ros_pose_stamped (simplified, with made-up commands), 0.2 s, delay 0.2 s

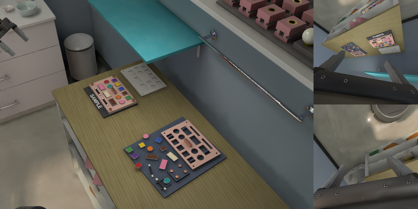R 416 -451 257, 0 0 -100, 0 100 0, 110. L 373 550 382, 55 -36 -75, 52 85 -3, 110. Base. Camera 532 -890 1289, 23 68 -69, 95 -32 0
right_pose: {position: {x: 0.4161, y: -0.4508, z: 0.2569}, orientation: {x: 0.000, y: -1.000, z: 0.000, w: 0.000}}
right_gripper: {position: 0.1100}
left_pose: {position: {x: 0.3732, y: 0.5501, z: 0.3820}, orientation: {x: 0.249, y: 0.903, z: -0.109, w: 0.334}}
left_gripper: {position: 0.1100}
base: {forward: 0.0000, left: 0.0000, turn_left: 0.000}

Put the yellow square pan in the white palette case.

right_pose: {position: {x: 0.4165, y: -0.4509, z: 0.2567}, orientation: {x: 0.000, y: -1.000, z: 0.000, w: 0.000}}
left_pose: {position: {x: 0.3957, y: 0.5149, z: 0.3707}, orientation: {x: 0.395, y: 0.801, z: -0.116, w: 0.435}}
